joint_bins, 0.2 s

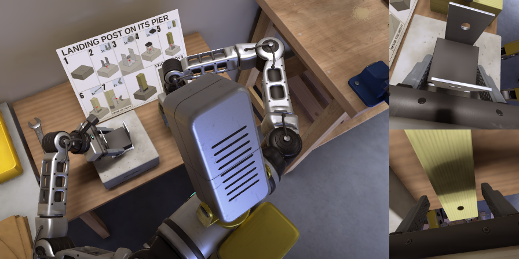R joints 89 48 -99 106 -79 85 71, 380 -185 852, -25 7 -97, -25 -97 0, 87. L joints 52 31 -50 90 -84 82 -59, 446 38 873, -17 -69 -70, -97 25 0, 69. Torso joints 354. Base. Camera -3 219 1914, 26 -35 -90, -69 -72 7

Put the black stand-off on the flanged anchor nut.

128 128 128 128 128 128 128 201 126 128 127 126 127 126 125 137 128 128 128 128
